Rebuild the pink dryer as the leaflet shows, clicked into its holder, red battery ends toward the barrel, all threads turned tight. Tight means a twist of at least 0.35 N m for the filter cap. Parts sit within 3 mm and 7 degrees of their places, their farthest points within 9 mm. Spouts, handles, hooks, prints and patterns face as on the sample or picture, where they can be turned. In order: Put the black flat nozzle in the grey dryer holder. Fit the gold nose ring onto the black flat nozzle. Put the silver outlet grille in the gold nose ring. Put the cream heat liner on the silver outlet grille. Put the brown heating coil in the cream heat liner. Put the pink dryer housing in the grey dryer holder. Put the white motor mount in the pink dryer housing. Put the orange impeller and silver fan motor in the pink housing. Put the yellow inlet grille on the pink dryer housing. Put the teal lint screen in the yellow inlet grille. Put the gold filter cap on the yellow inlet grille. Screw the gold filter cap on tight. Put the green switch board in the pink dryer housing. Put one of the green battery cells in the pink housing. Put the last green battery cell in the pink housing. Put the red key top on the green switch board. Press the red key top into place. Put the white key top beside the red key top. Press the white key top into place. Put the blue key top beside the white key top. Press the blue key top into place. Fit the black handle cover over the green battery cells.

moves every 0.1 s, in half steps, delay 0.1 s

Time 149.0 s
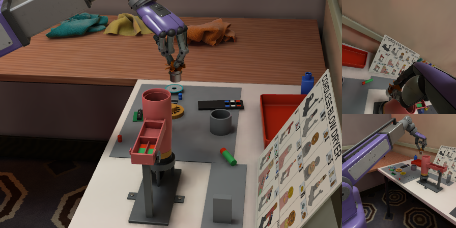C529 R494625540505600495576493435009t516537621i524561622m507562623r492529564l483531556e445586554

R456472421
R462490434
R473510455
R486518475
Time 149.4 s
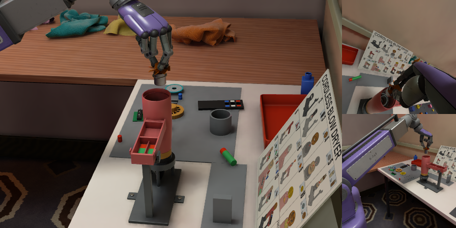C529 R487622526505600495576493435009t516537621i524561622m507562623r492529564l483531556e438585543

R493516490
hold
hold
hold
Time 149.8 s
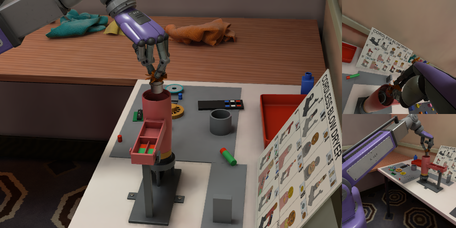C529 R486624525505600495576493435009t516537621i524561622m507562623r492529564l483531556e437587543

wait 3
R497500499
R497506499
R497510502498500501500
R497510502
R496508501
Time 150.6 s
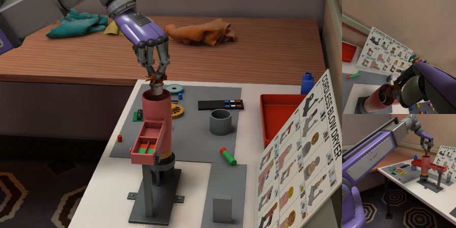C529 R486626526504600494576493435009t516537621i524561622m507562623r492529564l483531556e437588543

R497510499500498500500
R497510499
R499510498
R498510497
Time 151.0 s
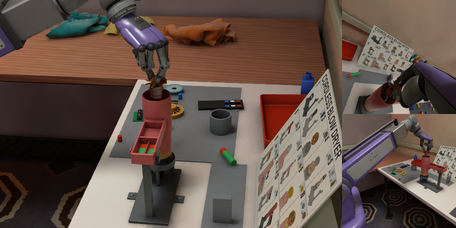C529 R486628526504600494576493436009t516537621i524561622m507562623r492529564l483531556e437590543

R498512497
R497512499
R497510499
R499510498
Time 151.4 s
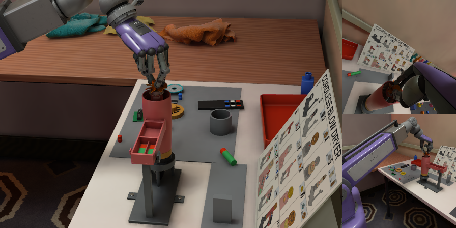C529 R486631526504600494576493436009t516537621i524561622m507562623r492529564l483531556e437592543

R499510498t502517493i499494499
R499510498
R497510499
R496510498
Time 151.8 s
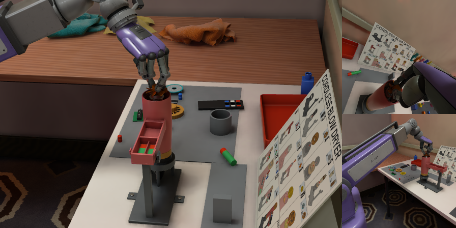C529 R486633526504600494576493436009t516538621i524561623m507562623r492529564l483531556e437594543

R496510498
R499510498
R499510498
R499510498
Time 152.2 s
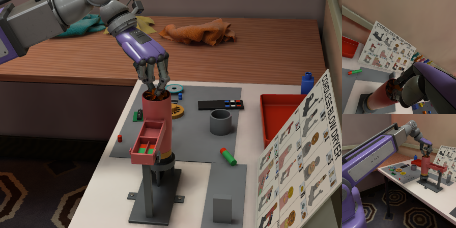C529 R486635526504600494576493436009t516538621i524561623m507562623r492529564l483531556e436596543

R497510499
R499510498
R499510498
R498510497
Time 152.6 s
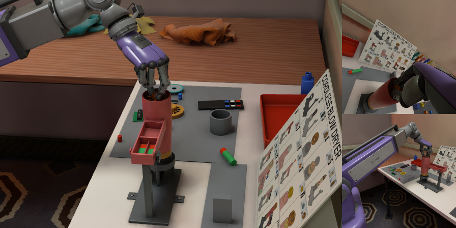C529 R486638526504600494576493436009t516538621i524561623m507562623r492529564l483531556e436598543

R496506498
hold
hold
hold
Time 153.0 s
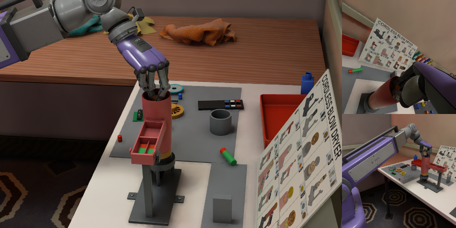C529 R486639526504600494576493436009t516538621i524561623m507562623r492529564l483531556e436600543

R499498498t501509497i499497499m499495498r500500499
R499498498499502498500t501500500i500499500m500500501r500499500l501500500
Rt500499500i500501500m500501500r499500500l499500500
R497498499500500500500r500500499l499500500
Rt500499499i500501500m500501499r500501500l500500501
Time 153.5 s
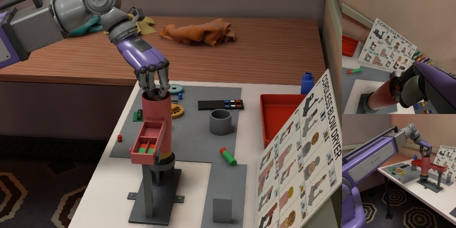C529 R486639526504600494576492435012t516536621i524562623m507564624r492528564l482531556e436600543

Ri500501500m500501499l501500500
Rt500497500i500502500m500502499
Ri500502500
Rt500496501
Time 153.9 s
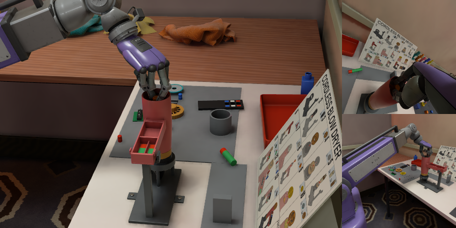C529 R486639526504600494576493435013t516536620i524564623m507566623r492529565l483531556e436600543

Rt500495501i499500500m500499500
hold
Rt500495501i500499500
Rt500494502
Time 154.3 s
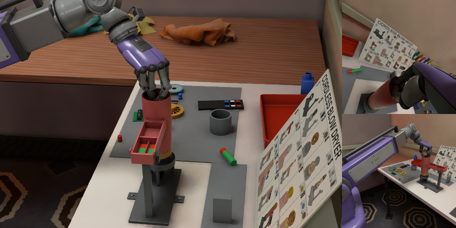C529 R486639526504600494576493435014t516535621i524564623m507565623r492529565l483531556e436600543

hold
hold
R497500499t499494502
hold
Rt499493501
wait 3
Rt500493502
hold
Rt500492502
hold
hold
R496482501t499490502i500502500m500501500
R495464503
R497450517500496500500
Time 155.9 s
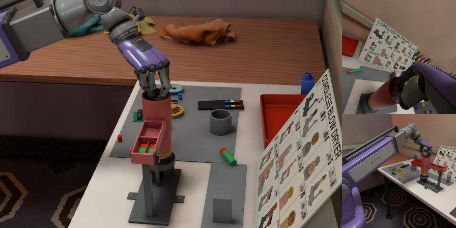C529 R486639526504600494576493435017t516533621i524564623m507565623r492529565l483531556e436599543

R497452535500490500500
R498478563503482501500t500502499r500500504l500500502
R498508585504476502500t500504499r499501507l500500508
R499534597504474502500t500504499r499501506l500501511
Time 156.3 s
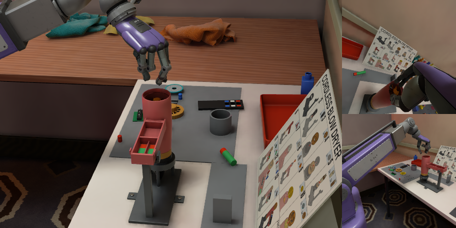C529 R486631533504600494580493440025t515526623i524566623m507566623r492529565l483531556e436592548

R499548597504474502500r499502508
R498558592504474502500r500501506l500501507
R498564588504474502500r500501504l500501506
R498568585504476502500r500500502l500501504
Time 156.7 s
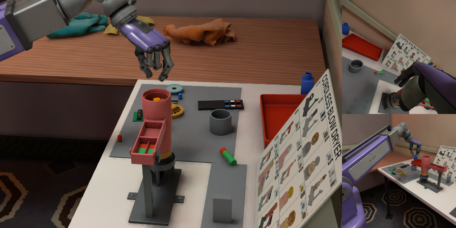C529 R486640552503600497589496455022t515529622i524566623m507566623r491531575l482531567e434599559

R499572582503476501500r500500501
R498574578503478501500
R498578573504480502500
R498580566502482503500
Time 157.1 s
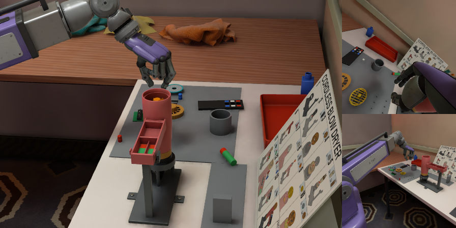C529 R486656571502600499596498472022t515529622i524566623m507566623r491531578l482532570e433614570

R498580556501484502500
R498572544503486501500
R498562530503490501500
R498548516
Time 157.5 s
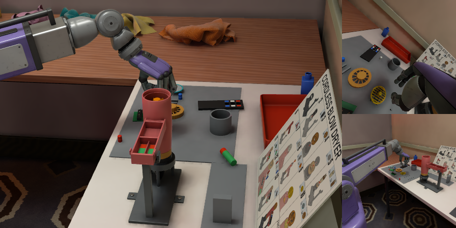C529 R486670581501600499598499481022t515529622i524566623m507566623r491531578l482532570e433623575

R499534506
R498518501
hold
hold
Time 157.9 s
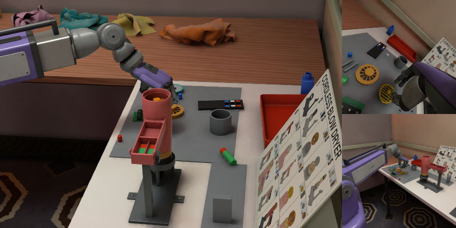C529 R486678583501600500599499483022t515529622i524566623m507566623r491531578l482532570e433630576

hold
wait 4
R499512498
R499528498
R499536498
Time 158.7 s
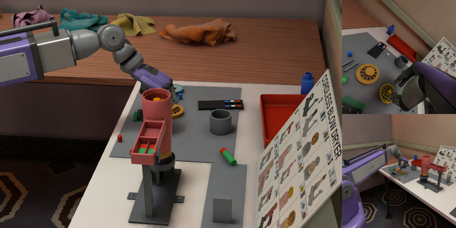C529 R486680583501600500599499483022t515529622i524566623m507566623r491531578l482532570e433630576

R497534499
R497528499
R497526499
R499520498
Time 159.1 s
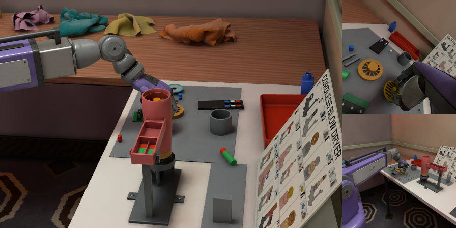C529 R485687583501600500599499483022t515529622i524566623m507566623r491531578l482532570e433637576

R499514498
R499506498
hold
hold
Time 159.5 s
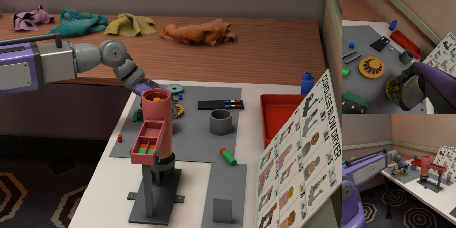C529 R485689583501600500599499483022t515529622i524566623m507566623r491531578l482532570e433639576

hold
Rt500503500i500496499m500497500
Rt500504500i500495499m500496500
Rm500496500
Rt500504500i500498500m500495500
Rt500503500m500495500
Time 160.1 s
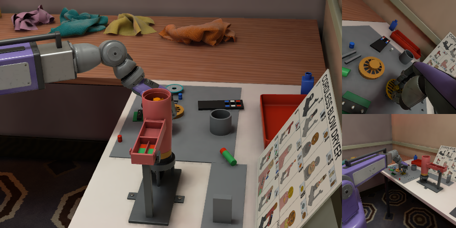C529 R485689583501600500599499483013t515533622i524561622m507561623r491531578l482532570e433639576

Rt500503500m500495500
Rt500503500i500499500m500495500
Rt500503500m500495500
Rt500504500i500498500m500495500
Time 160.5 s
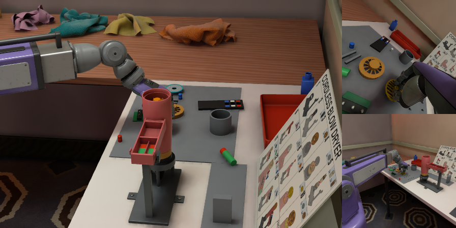C529 R485689583501600500599499483007t515536622i524561622m507556623r491531578l482532570e433639576

Rt499499500m500496500
hold
Rt500504499i499501500m499498499r500500499
Rt501510497i499499500m499496498r500499497l501500498
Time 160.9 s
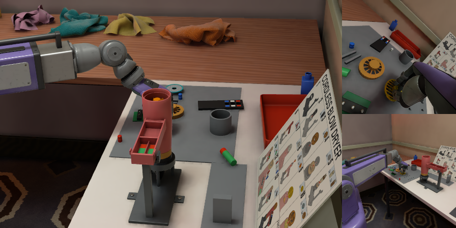C529 R485689583501600500599499483005t515536622i524560622m507552623r491531578l482532570e433639576

Rt501512496i499498499m499496497r500499496l501499496
Rt501511496i499494498m500495497r500499496l502499496
Rt500504499i499495499m500498500r500499496l502499496
R499496498t500502499i500496499m500500501r500499496l501499496
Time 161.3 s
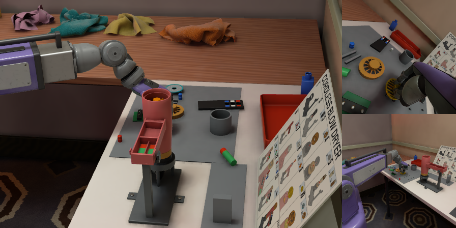C529 R485689583501600500599499483000t515540621i523561622m506549621r492530575l483531565e433639576

R499480498r500499496
R499460498r500499496l500500498
R499438491t501503499r500499496l500501498
R499422484
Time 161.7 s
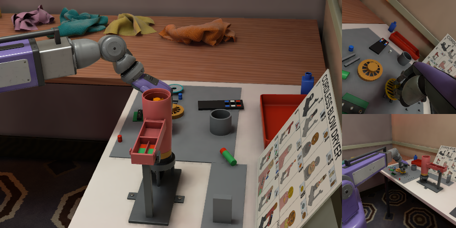C529 R485684583501600500599499483001t515539621i524561622m506549622r492529571l483530562e433636576

R499406469r500500497
R499398458
R499396443t501505499i499496499m500499499r500500497
R499398433t501506498i499495499r500500497l501500499
